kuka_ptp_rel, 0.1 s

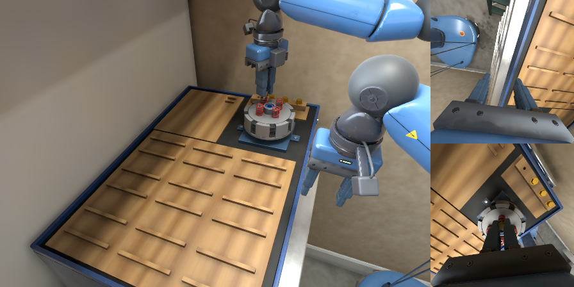R joints -18 46 57 0 -103 -141, 655 -27 125, 0 0 -100, -35 -94 0, 13. L joints -4 -2 123 0 -113 -71, 426 190 82, 14 -1 -99, 96 25 13, 52. Torso joints 832. Base. Camera 384 557 476, 47 -61 -64, -82 -57 -6

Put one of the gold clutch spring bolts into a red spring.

R: PTP_REL {A1 -0.01, A2 -0.01, A3 -0.05, A4 -0.01, A5 0.06, A6 0.00}
R: GRIP(6.9)
